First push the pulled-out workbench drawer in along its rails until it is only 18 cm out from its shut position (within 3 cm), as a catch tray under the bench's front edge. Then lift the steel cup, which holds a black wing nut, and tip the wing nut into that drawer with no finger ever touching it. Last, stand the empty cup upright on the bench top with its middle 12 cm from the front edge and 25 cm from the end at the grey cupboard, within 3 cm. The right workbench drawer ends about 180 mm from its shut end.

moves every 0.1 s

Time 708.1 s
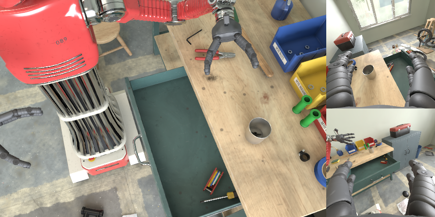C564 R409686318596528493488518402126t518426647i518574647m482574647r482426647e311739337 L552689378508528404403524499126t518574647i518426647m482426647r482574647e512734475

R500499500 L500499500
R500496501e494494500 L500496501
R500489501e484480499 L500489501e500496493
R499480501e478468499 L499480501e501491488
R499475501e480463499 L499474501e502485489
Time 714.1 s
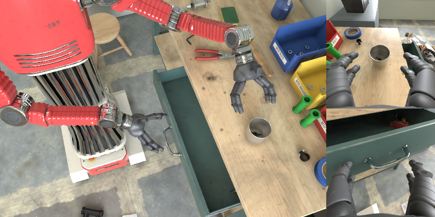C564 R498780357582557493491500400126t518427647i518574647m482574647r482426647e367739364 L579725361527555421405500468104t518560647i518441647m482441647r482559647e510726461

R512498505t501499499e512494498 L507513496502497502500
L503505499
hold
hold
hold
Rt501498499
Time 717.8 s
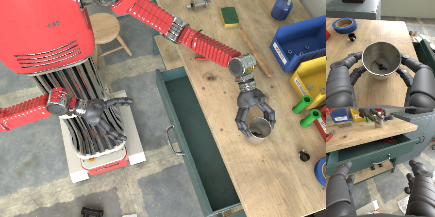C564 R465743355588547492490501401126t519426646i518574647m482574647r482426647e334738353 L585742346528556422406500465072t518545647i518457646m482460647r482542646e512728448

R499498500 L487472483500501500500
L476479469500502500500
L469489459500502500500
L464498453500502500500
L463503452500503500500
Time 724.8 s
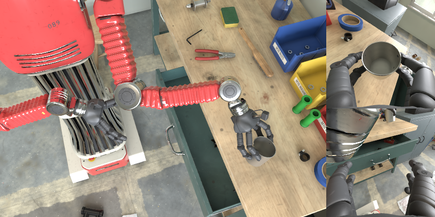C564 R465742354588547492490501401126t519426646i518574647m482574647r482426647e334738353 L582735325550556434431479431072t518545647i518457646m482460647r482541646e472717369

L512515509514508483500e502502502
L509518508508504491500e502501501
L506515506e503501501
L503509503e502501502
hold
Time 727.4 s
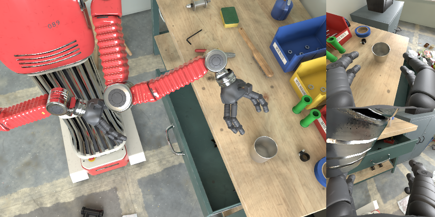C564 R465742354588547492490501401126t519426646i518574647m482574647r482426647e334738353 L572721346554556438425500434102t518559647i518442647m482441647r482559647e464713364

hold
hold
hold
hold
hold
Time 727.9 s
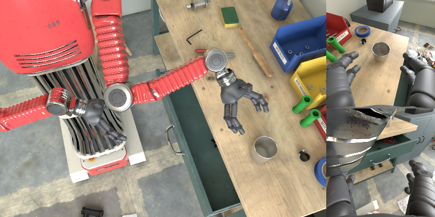C564 R465742354588547492490501401126t519426646i518574647m482574647r482426647e334738353 L572721346554557438425500434102t518559647i518442647m482441647r482559647e465713364

hold
hold
hold
hold
hold
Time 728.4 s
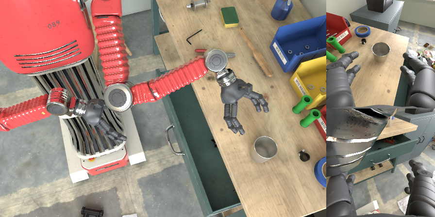C564 R465742354588547492490501401126t519426646i518574647m482574647r482426647e334738353 L572721346554557438425500434102t518559647i518442647m482441647r482559647e465713364

done
